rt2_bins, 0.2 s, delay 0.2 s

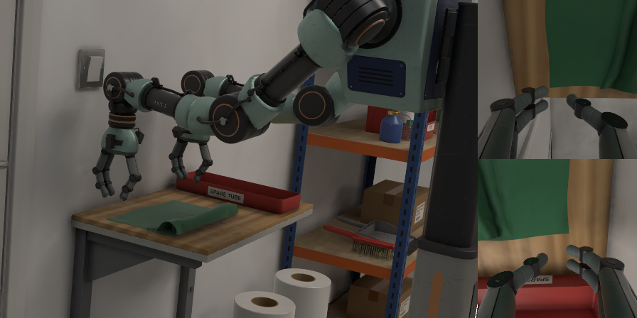R 617 -148 929, 0 0 -100, 100 1 0, 26, tips 0 -22 145, 12 21 147, -12 21 146. L 616 149 929, 0 0 -100, -100 -1 0, 26, tips 0 22 145, 12 -21 147, -12 -21 147. Base. Camera -463 1532 1355, 48 -86 -18, -86 -50 11

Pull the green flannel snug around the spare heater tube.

0 129 128 127 128 128 128 201 128 128 128 128 128 128 128 128 128 129 128 127 128 128 128 203 128 128 128 128 128 128 128 128 128 128 128 128
